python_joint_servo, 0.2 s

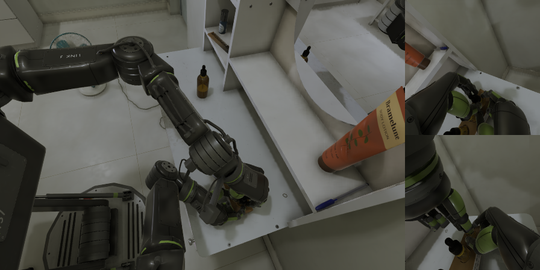R joints 89 7 -120 95 -148 103 23, 571 -65 39, 87 13 -48, 15 -99 -1, 7, tips 15 33 123, 15 64 124, 7 45 63, -10 43 56, -22 42 51. L joints 88 10 -90 78 59 -64 52, 578 -64 70, 1 0 -100, -92 39 0, 17, tips 19 -28 125, 24 -62 126, 6 -58 125, -9 -42 56, -22 -41 51. Torso joints 275. Base. Camera 428 -161 594, 13 50 -86, 98 -19 4
right.servo_j([1.548, 0.126, -2.091, 1.663, -2.590, 1.805, 0.399])
right.gripper.move(0.007)
right.move_thumb(0.015, 0.033, 0.123)
right.move_index(0.015, 0.064, 0.124)
right.move_middle(0.007, 0.045, 0.063)
right.move_ring(-0.010, 0.043, 0.056)
right.move_little(-0.022, 0.042, 0.051)
left.servo_j([1.535, 0.171, -1.577, 1.355, 1.038, -1.112, 0.905])
left.gripper.move(0.017)
left.move_thumb(0.019, -0.028, 0.125)
left.move_index(0.024, -0.062, 0.126)
left.move_middle(0.006, -0.058, 0.125)
left.move_ring(-0.009, -0.042, 0.056)
left.move_little(-0.022, -0.041, 0.051)
torso.move(0.275)
base.move(0.000, 0.000, 0.000)

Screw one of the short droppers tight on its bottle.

right.servo_j([1.545, 0.125, -2.093, 1.660, -2.591, 1.797, 0.397])
right.gripper.move(0.000)
right.move_thumb(0.019, 0.072, 0.101)
right.move_index(0.026, 0.019, 0.097)
right.move_middle(0.007, 0.044, 0.064)
right.move_little(-0.022, 0.042, 0.050)
left.servo_j([1.535, 0.170, -1.577, 1.353, 1.040, -1.110, 0.902])
left.gripper.move(0.030)
left.move_thumb(0.017, -0.022, 0.124)
left.move_index(0.024, -0.070, 0.125)
left.move_middle(0.006, -0.068, 0.125)
left.move_ring(-0.010, -0.041, 0.059)
left.move_little(-0.022, -0.041, 0.052)
